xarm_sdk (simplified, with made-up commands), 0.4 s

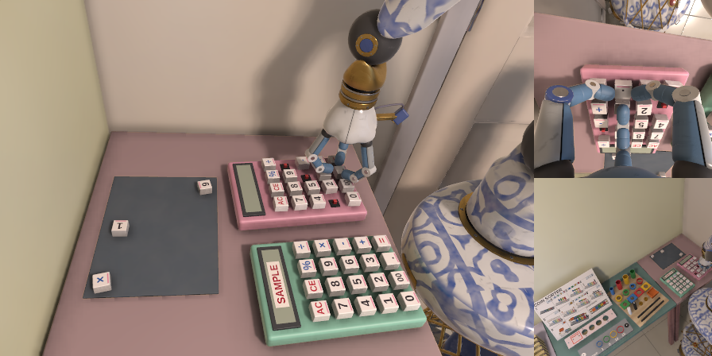R 320 -140 42, -1 0 -100, 39 92 0, 22, tips 0 -20 133, 17 11 133, -15 9 132. Base. Camera 561 385 505, -16 -73 -67, -99 11 11
arm.set_servo_cartesian([320.2, -140.0, 42.2, -179.9, -0.7, 157.0])
arm.set_gripper_position(133)
arm.move_thumb(0.0, -20.4, 132.5)
arm.move_index(16.8, 10.5, 133.2)
arm.move_middle(-14.8, 8.9, 131.6)
base.move(0.0, 0.0, 0.0)

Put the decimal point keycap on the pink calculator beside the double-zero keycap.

arm.set_servo_cartesian([320.2, -140.0, 42.0, -179.9, -0.6, 157.0])
arm.set_gripper_position(141)
arm.move_thumb(0.0, -21.8, 132.5)
arm.move_index(17.8, 11.0, 133.2)
arm.move_middle(-14.7, 8.8, 131.7)
base.move(0.1, -0.1, 0.0)
